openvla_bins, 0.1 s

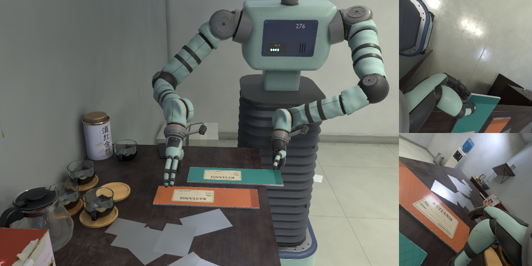R -71 127 1006, -3 98 21, -15 21 -97, 81, tips 13 -19 99, 18 97 99, 3 98 101. L 239 117 1122, -41 42 -81, -3 -89 -45, 18, tips 13 -26 104, 18 -55 105, 4 -58 105. Camera 551, 0 -92 -39

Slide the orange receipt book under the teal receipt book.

126 133 123 137 124 125 255 128 128 128 128 128 128 128 128 128 126 130 124 128 128 128 52 128 128 128 128 128 128 128 128 128
